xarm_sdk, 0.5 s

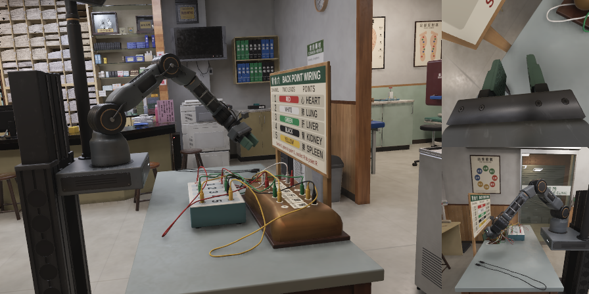R 627 155 152, 59 -45 -67, -70 -70 -15, 36. Base. Camera 323 -1284 390, 11 98 -16, 99 -12 -6
arm.set_servo_cartesian([626.9, 154.6, 151.9, -167.1, -46.5, -54.5])
arm.set_gripper_position(326)
base.move(0.0, 0.0, 0.0)

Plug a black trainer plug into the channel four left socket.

arm.set_servo_cartesian([645.5, 244.3, 70.7, -177.8, -58.8, -25.1])
